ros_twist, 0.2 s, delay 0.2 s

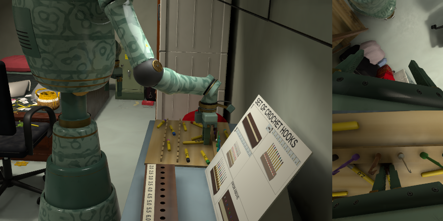R 338 -401 23, 0 1 -100, -50 -87 -1, 11. L 300 211 83, 0 0 -100, 0 100 0, 110. Base. Camera -597 -1326 566, 59 74 -31, 78 -62 2

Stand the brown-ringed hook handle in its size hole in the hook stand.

right_twist: {linear: {x: -0.179, y: -0.109, z: 0.113}, angular: {x: -0.07, y: -0.07, z: -0.68}}
right_gripper: {position: 0.000}
left_twist: {linear: {x: 0.000, y: 0.000, z: 0.000}, angular: {x: 0.00, y: 0.00, z: 0.00}}
left_gripper: {position: 0.110}
cmd_vel: {linear: {x: 0.000, y: 0.000}, angular: {z: 0.00}}
